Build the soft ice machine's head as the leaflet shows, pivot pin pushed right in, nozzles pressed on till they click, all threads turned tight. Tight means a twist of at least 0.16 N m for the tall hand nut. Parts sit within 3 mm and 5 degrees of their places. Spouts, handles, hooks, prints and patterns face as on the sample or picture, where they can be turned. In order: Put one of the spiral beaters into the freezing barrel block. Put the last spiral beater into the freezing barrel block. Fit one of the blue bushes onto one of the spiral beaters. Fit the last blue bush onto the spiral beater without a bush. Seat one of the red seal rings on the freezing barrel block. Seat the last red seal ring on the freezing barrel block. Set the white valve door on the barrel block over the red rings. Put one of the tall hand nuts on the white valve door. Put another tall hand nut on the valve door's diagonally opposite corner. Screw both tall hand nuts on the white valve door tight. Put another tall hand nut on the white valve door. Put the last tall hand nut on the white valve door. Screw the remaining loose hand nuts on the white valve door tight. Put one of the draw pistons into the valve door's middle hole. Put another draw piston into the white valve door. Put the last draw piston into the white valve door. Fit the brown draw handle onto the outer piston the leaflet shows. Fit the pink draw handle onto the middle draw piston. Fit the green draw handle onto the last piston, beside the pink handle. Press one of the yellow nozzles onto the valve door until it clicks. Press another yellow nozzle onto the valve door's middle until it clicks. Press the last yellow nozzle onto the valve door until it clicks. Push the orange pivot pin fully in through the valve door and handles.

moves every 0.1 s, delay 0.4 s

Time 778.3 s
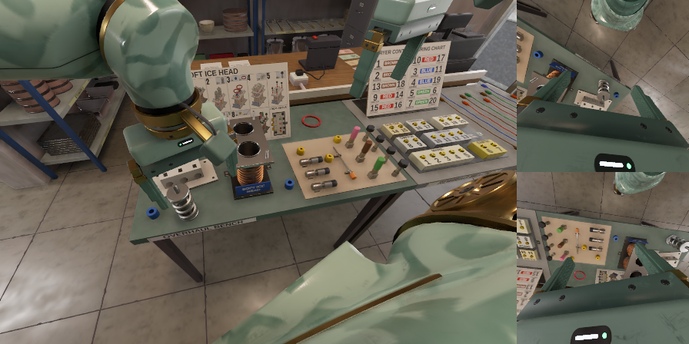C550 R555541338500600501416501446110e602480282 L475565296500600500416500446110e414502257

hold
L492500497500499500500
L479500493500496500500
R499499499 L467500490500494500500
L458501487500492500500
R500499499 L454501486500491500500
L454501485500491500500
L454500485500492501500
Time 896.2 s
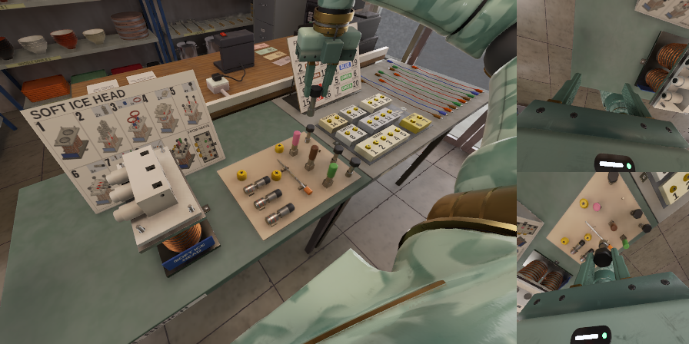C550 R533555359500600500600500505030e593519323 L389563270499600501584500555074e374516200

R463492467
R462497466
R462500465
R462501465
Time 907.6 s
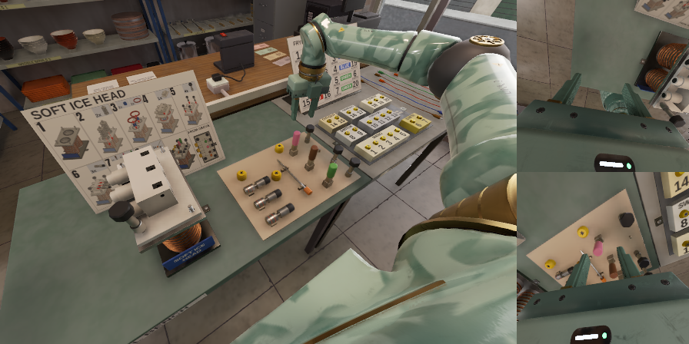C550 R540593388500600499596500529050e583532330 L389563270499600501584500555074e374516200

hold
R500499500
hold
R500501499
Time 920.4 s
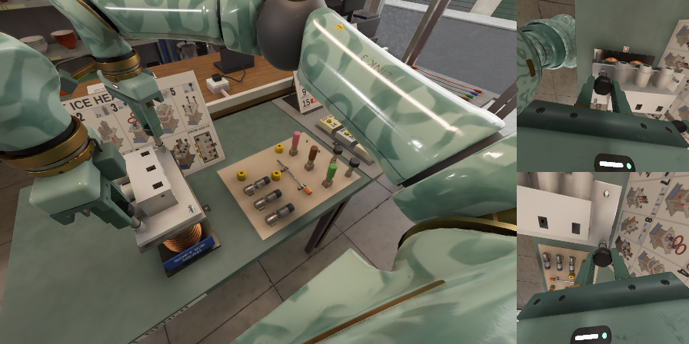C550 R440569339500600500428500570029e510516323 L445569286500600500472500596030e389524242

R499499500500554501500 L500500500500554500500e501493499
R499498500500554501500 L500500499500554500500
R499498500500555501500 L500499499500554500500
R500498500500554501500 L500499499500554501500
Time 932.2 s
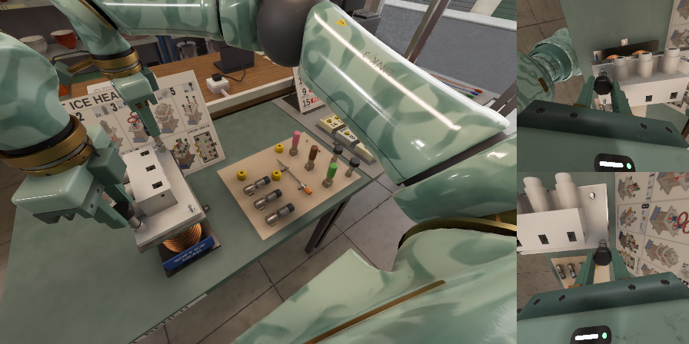C550 R440568339500600500453500588029e510515323 L445569285500600500503500600029e389520241

R500499500500554501500 L500499499500554500500
R500499500500554501500 L500499499500555500500
R500499500500554501500 L500499499500554500500
R500499500500554501500 L500499499500554500500
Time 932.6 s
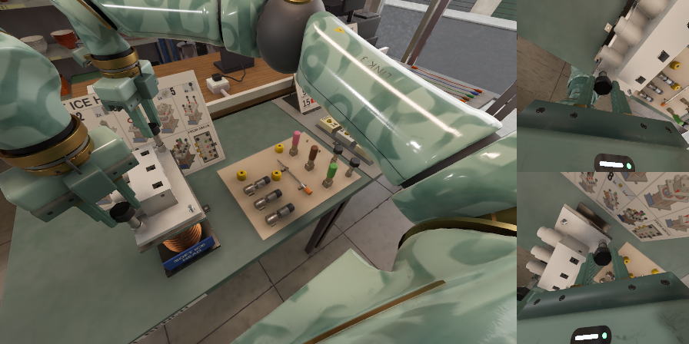C550 R440568339500600500534500594029e510517323 L445569286500600500576500565029e389516240

R500499500500554501500 L500499499500554500500
R500498500500555501500 L500499499500554500500
R500498500500555501500 L499499499500555500500
R500498500500554501500 L499499499500555500500
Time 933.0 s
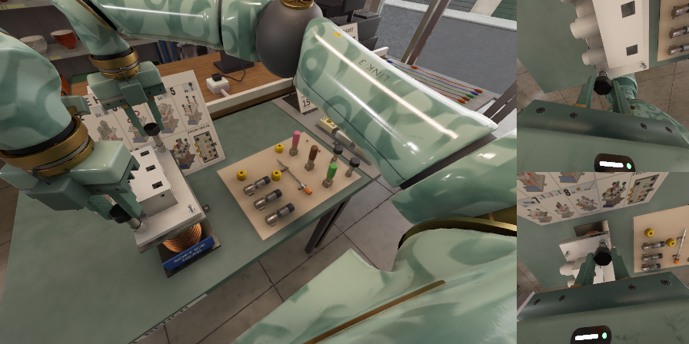C550 R440568339500600500588500547029e510518323 L445569286500600500600500497029e390513239

R500498500501555501500 L499499499500554500500
R500498500501555501500e501508502 L499499499500554500500
R500498500500554501500 L499499499500555500500
R500498500500554501500 L499499500500554501500
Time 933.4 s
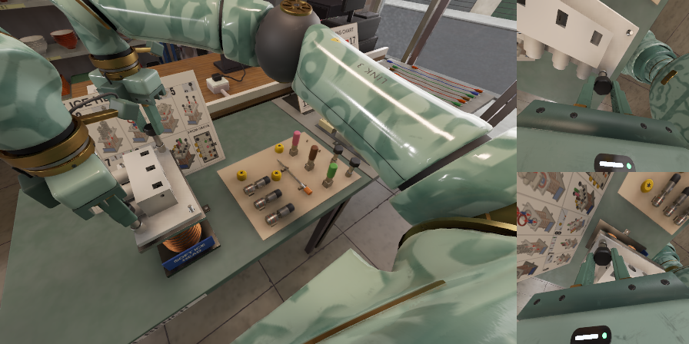C550 R440568339500600500594500466029e510520324 L446569285500600500565500424029e391509239

R500497500501554501500 L499499500500554501500
R500497500501554501500 L499498500500554501500
R500497500500550501500 L499498500500550501500
R500497500501531501500 L499498500500531501500
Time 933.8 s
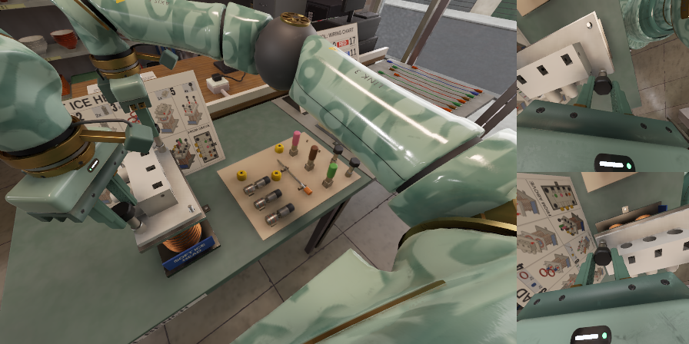C550 R440568339500600500538499407029e509524324 L446569285500600500486500401029e391507238

hold
hold
L499498501
R500499499500500500500 L500499499500500500500
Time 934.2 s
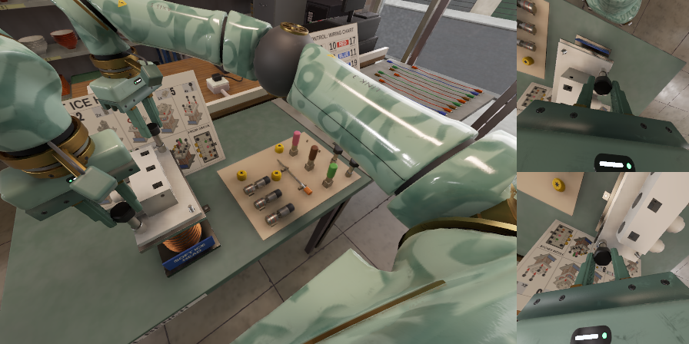C550 R440568339500600500461500408029e509526324 L446569285500600500420500440029e392505237

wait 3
R500498500500497501511 L500499500500497500511
R500497500501491501500 L499498501500490501500
R500497499501473500500 L499498501500473501500
R501500499500455500500 L500500500500455500500
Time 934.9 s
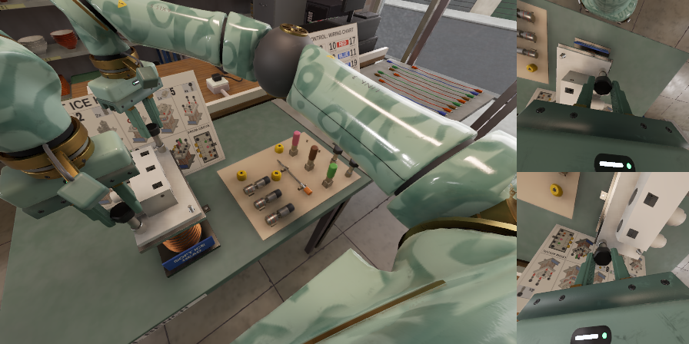C550 R440568339500600500460500409029e509526324 L445569285500600500419500441029e392505237

R501500500500448500500 L501500500501447500500
R501500500500446500500 L500499500501446500500
R501499499501446500500 L500500499500446500500
R500499500501446500500 L500500499500446500500
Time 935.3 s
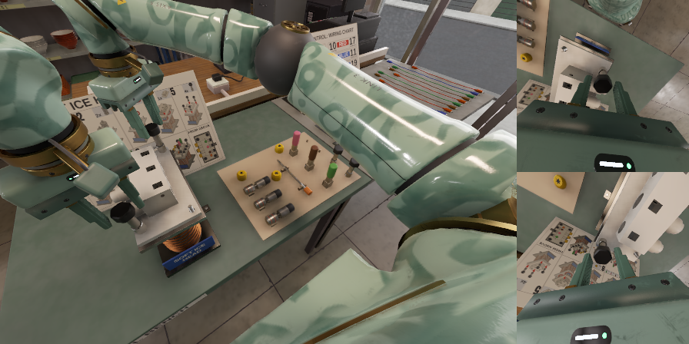C550 R440567339500600500489500401040e510525325 L445569286500600500441499419040e392505238

R500499500500446499500 L501499499501446500500
R500500499500446499500 L501499499501446500500
R500499499501446500500 L500500499500446500500
R501499500501446500500 L500500500500446500500
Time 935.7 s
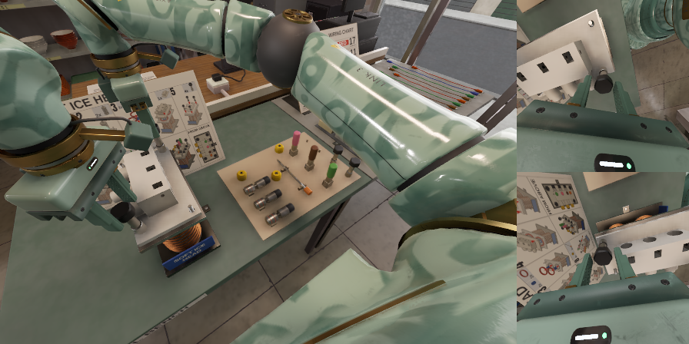C550 R440567339499600500566501425040e510521325 L445569286500600500520500402040e391507238

R501499500500446500500 L501499500500446500500
R501500499500446500500 L501499499501446500500
R500500499500445500500 L500500499501445500500
R500499500500446500500 L500500499500446500500
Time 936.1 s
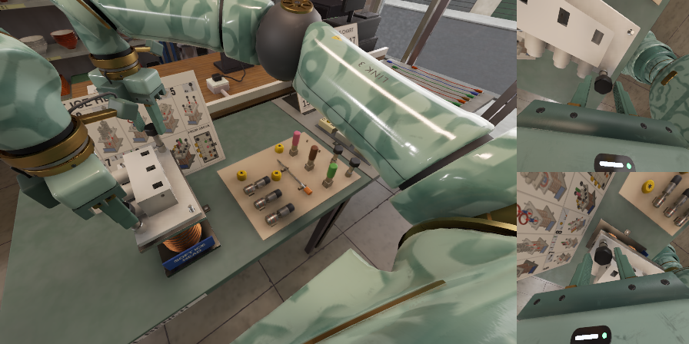C550 R440568339500600500599500488040e510519324 L445569285500600500580500440040e391509239

R500499500500446500500e500498499 L500499500500446500500
R501499499500446500500 L501499500500446500500
R501499499501446500500 L501500499500446500500
R500499500501446500500 L500500499500446500500
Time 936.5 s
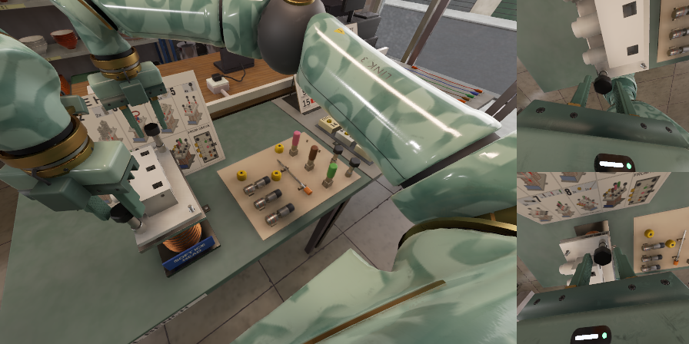C550 R440568339500600500575500566040e510517323 L445569285500600500598500520040e390513239

R500500500500446500500 L500499500500446500500
R500500499500446500500 L500500500500446500500
R501499500500446500500 L501500499500446500500
R501499499500450500480 L501499499500450500480
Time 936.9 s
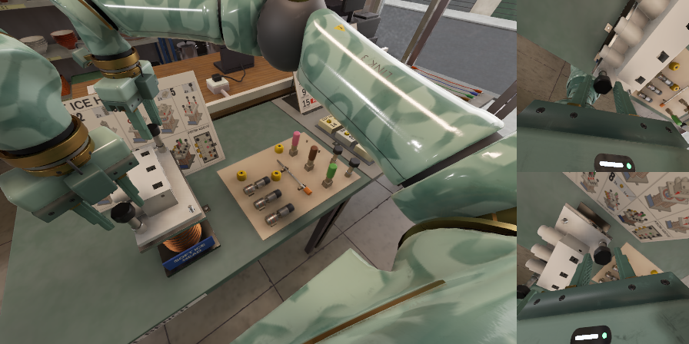C550 R440568339499600500502500600040e511516323 L445570286500600500551500586040e389516240

R500499499500472500500 L500499500500472500500
R500500499500498500500 L500500500500498500500
R500500499500525500500 L500500500500525500500
R500500499500545500500 L500500500500545500500
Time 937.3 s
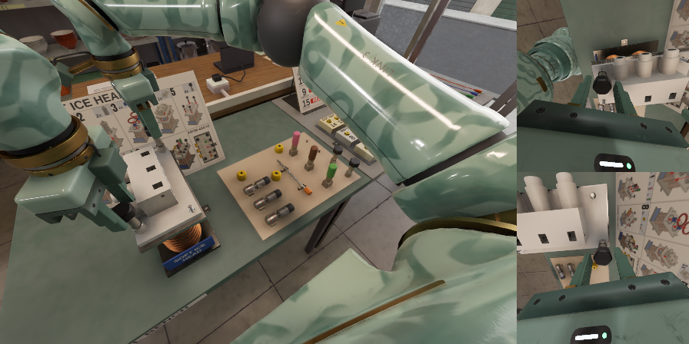C550 R440568339499600500427499568040e511514323 L445570286500600500471500596040e389521241

R500500499500553500500e500507502 L500500500500553500500
R500499499500554500500 L500500500500555500500
R500499499500554501500 L500500500500555500500
R500499500499554501500 L500500500500554500500
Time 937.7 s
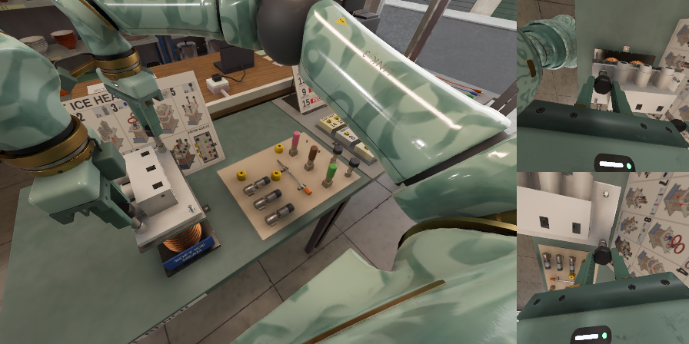C550 R440568339499600500422499563030e510514323 L445569286500600500463500593030e389521241

R500499500499554501500 L500500500500553500500
R500499500500555501500 L500500500500554500500
R500499500500555501500 L500500499500555500500
R500499500500554501500 L500500499500555500500
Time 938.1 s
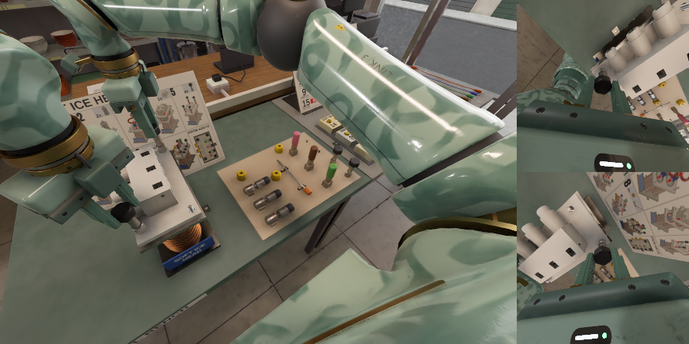C550 R440568339500600501493499600030e510516323 L445569286500600500544500590030e389516240

R500499500500555501500 L500500499500554500500
R500499500500554501500 L500500499500554500500
R500499500500554501500 L500500499500555500500
R500499500500554501500 L499500499500554500500
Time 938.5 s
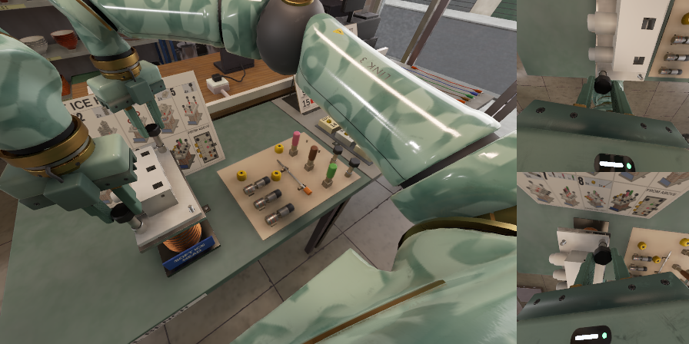C550 R440568339500600500569500572030e510518323 L445569286500600500596500528030e390513239

R500499500500555501500 L499500499500554500500
R500498500500555502500e502510504 L499500500500554500500
R500498500500554502500 L499500500500554500500
R501498500500555501500 L499499500500555500500
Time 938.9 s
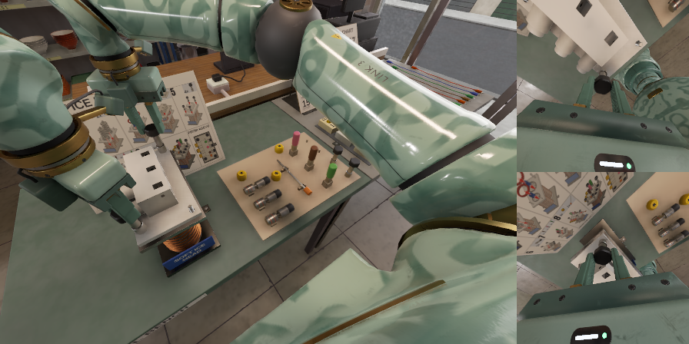C550 R440568339500600500600500497030e510519324 L445570286500600500585500447030e391509239

R501498500500554501500 L499499500500554500500
R501498500500554501500 L499499500500554501500
R501498500500554501500 L499499500500554501500
R501498500500551500500 L499499500500550501500
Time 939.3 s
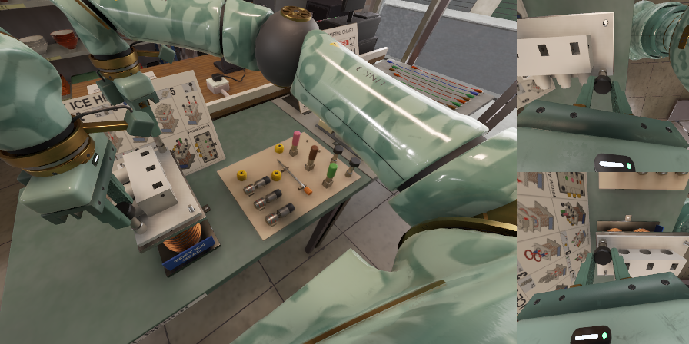C550 R440568339500600500565500424030e510522324 L446569285500600500518500402030e392507238

R501498500500531500500 L499499500500531501500
R501498499500510500500 L499499500500511501500
hold
hold
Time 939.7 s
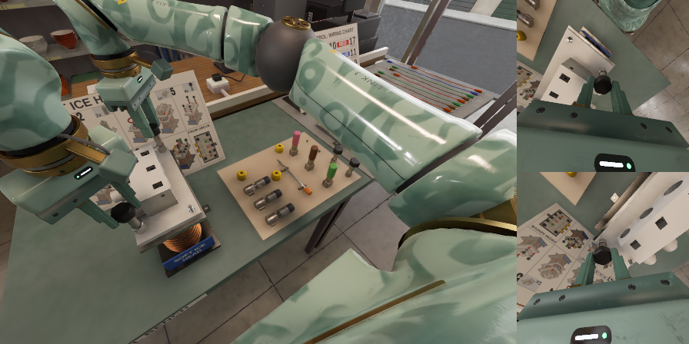C550 R440568339499600500477500403030e510526325 L446569285500600500432500427030e392504237

L501499499500500500500
hold
hold
hold
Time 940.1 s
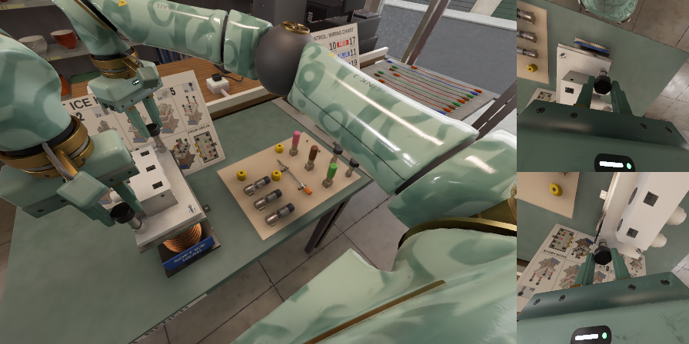C550 R440568339500600500459500409030e510526325 L446569285500600500419500441030e393504237

R501498499500497500511 L500499500500496500511
R501498499500491500500 L499499501500490500500
R501498499500473500500 L500499500500473501500
R500500500500455500500 L500500499500455501500
R500500500501447500500 L500500499501447500500
R500499499501445500500 L500499500501445500500
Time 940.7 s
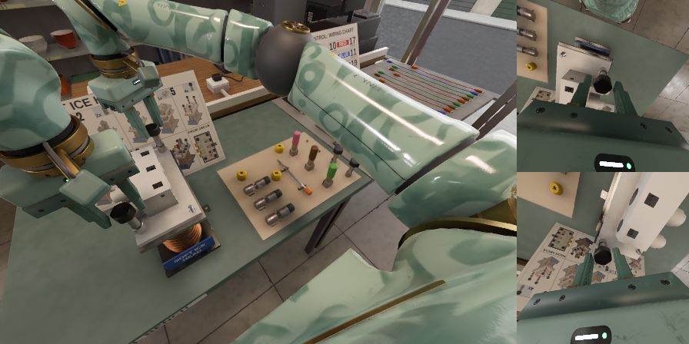C550 R440568339499600500463500407041e510526325 L445569285500600500422500438041e392504237

R501499499500446500500 L501499500500446500500
R501499500500446499500 L501500499500446499500
R501500500501446499500 L501500500501446500500
R500499499501446500500 L500499499501446500500
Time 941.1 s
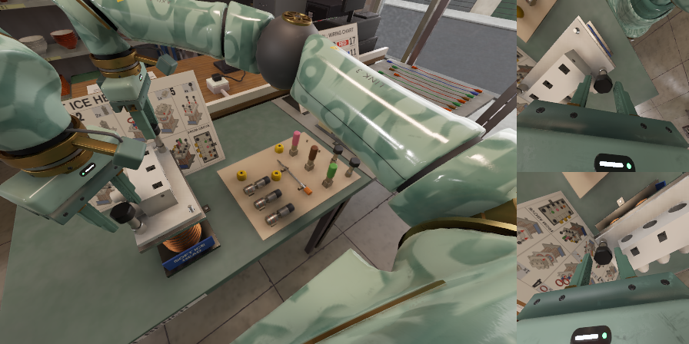C550 R440568339499600500540501408041e510522325 L445569286499600500489500401041e392506238

R500499499500445500500 L500499499500445500500
R500500500500445500500 L500500500500445500500
R500500500500446500500 L500500500500446500500
R501499499500446500500 L501500499500446500500
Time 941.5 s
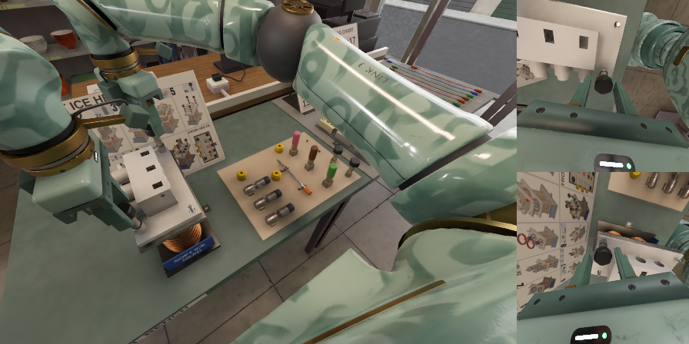C550 R440568339500600501594501467041e511519324 L445569285500600500566500424041e391508238

R501499499500446500500 L501499499500446500500
R500499500501446500500 L500499499501446500500
R500499500501446500500 L500500500500446500500
R500499499500446500500 L500500500500446500500
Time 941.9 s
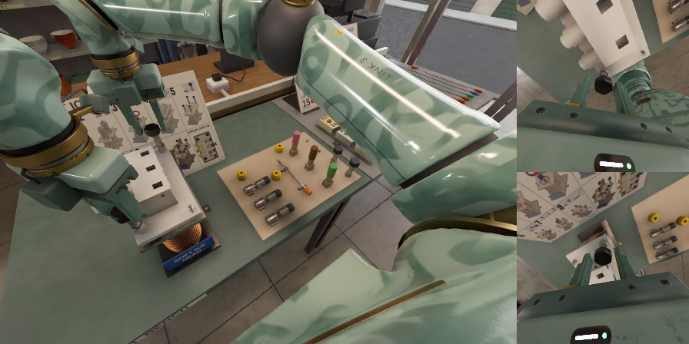C550 R440568339499600500587501549041e511517323 L445569285500600500600500499041e390511239

R501500499500446500500e500501501 L501500499500446500500
R501499499500446500500 L501499499500446500500
R500499500500446500500 L500499499500445500500
R500499500501446500500 L500499500500445500500
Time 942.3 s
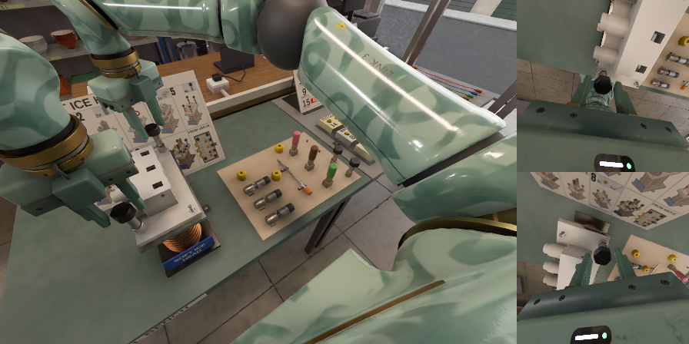C550 R440568339499600500532500595041e511516323 L445569286500600500575500566041e390513239

R501500499501445500500 L500500500500446500500
R501500499500449500479 L501500499500450500479
R500499500500472499500 L501500499500471500500
R500499500500499500500 L500500500500498500500
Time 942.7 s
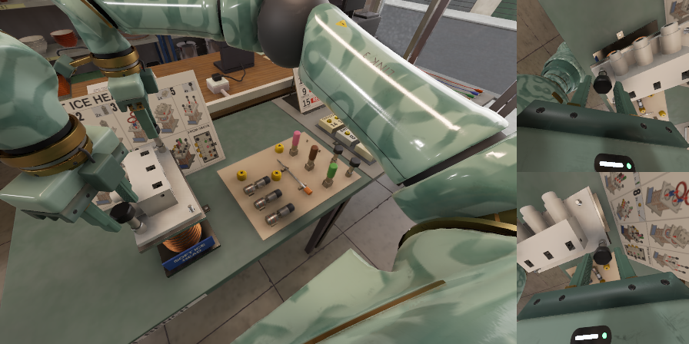C550 R440567339499600500452500588041e511515323 L445569285500600500502500600041e389517240

R500499499500525500500 L500500500500526500500
R500499499500545500500 L500500500500546500500
R500499499499554500500 L500500500500553500500
R500499499499555500500 L500500500500554501500
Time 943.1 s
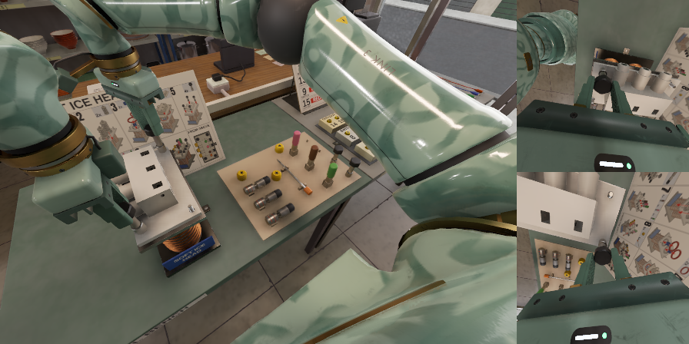C550 R440567339499600500414499551030e511514323 L445569285500600500450500587030e389521241

R500499499499554501500 L500500500500554501500
R500499499499551501500 L500500500500552500500
R500499500500538500500 L500500500500539500500
R500499500500525500500 L500500500500525500500
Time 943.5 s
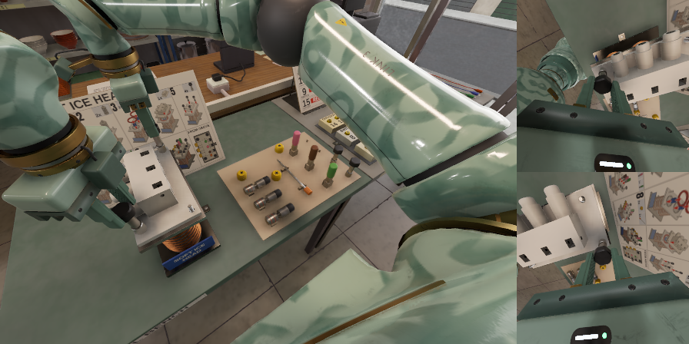C550 R440568339500600501473499596029e510514323 L445569285500600500524500597030e389516240

R500499500500519501500 L500500500500519500500
R500498500500518501500 L500500500500518500500
R500498500500518500500 L500499499500518500500
R500498500500520500500e499506501 L500499499500520500500
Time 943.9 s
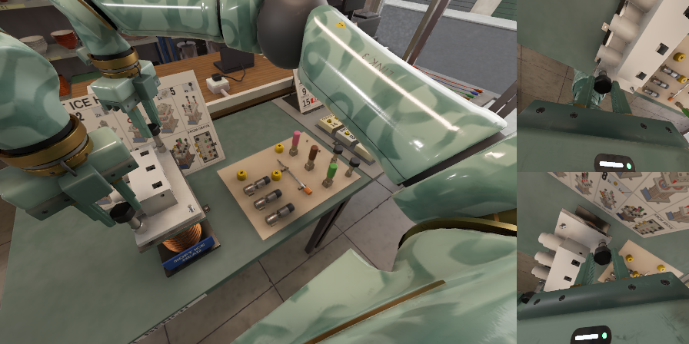C550 R440568339500600500528500596029e510515323 L445569285500600500572500569030e390514239

R500498500500533501500 L500499499500533500500
R500498500500547501500 L500499499500547500500
R500498500499553501500 L500499499500552500500
R500498500499555501500 L500499499500554500500
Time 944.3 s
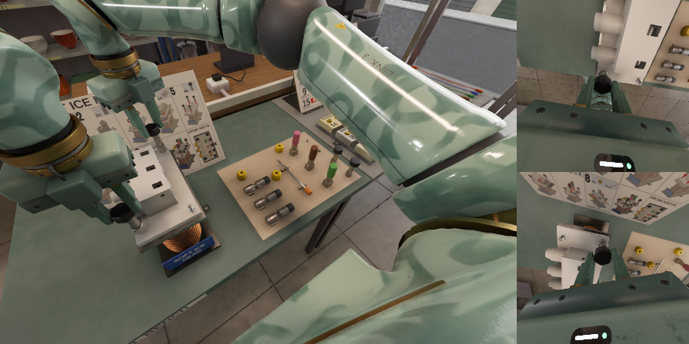C550 R440568338500600501555500584029e510516323 L445569285500600500589500545030e390513239

R500498500500554501500 L500499499500554500500
R500498500500554501500 L499499499500555500500
R500498500500554501500 L499499499500554500500
R500498500500555501500 L499499500500554500500
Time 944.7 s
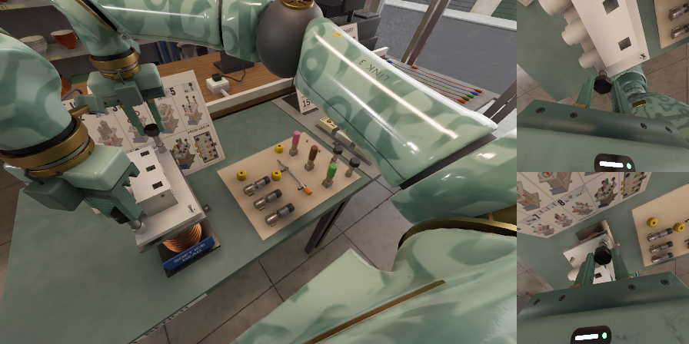C550 R440568339500600500596500528029e510518324 L445569285500600500597500477030e391510239

R500498500500554501500 L499499500500554500500
R500498500500554501500 L499499500500554500500
R500498500500554501500 L499499500500554500500
R500497500501554501500 L499499500500554500500
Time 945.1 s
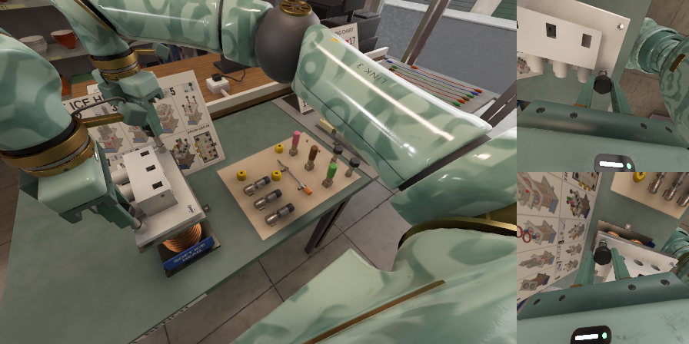C550 R440568339500600500585500447029e510520324 L445569285500600500547500412030e391507238

R500497500501555501500 L499499500500555500500
R500497500501550501500 L499499500500550501500
R500497500501531501500 L499499500500531501500
hold
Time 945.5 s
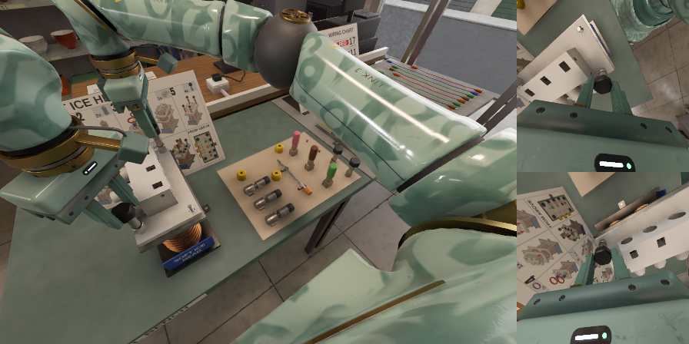C550 R440568339500600500517499402029e509523324 L445569285500600500466500406030e392505238

hold
hold
L500499499500500500500
hold
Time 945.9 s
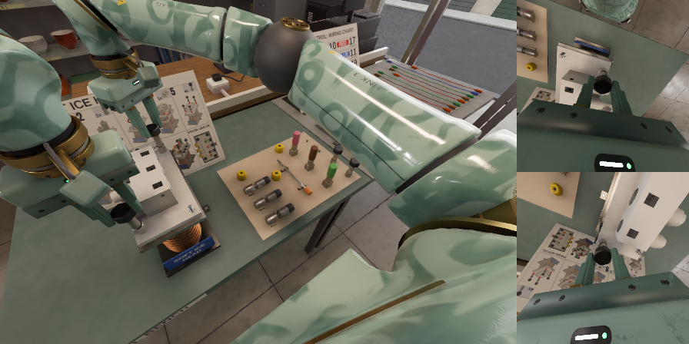C550 R440568339500600500460500408029e509525324 L445569285500600500420500441030e392504237

hold
hold
L500499499500500500500
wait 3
R501497499500497500511 L500499500500497500511
R501497499501491500500 L499499500500490500500
R500497499501473500500 L499499500500472500500
R500500500500455500500 L501500500500455500500
R501501500500448500500 L501500500500448500500
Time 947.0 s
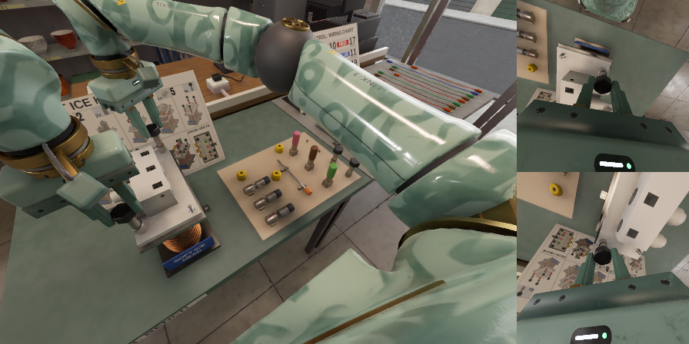C550 R440568339500600500460500408029e510525324 L445569285500600500420500441030e392504237

R501500500500446500500 L501499500500446500500
R501499499500446500500 L500499499500446500500
R500500499501446500500 L500499499500446500500
R500500499501446500500 L500499499500446500500
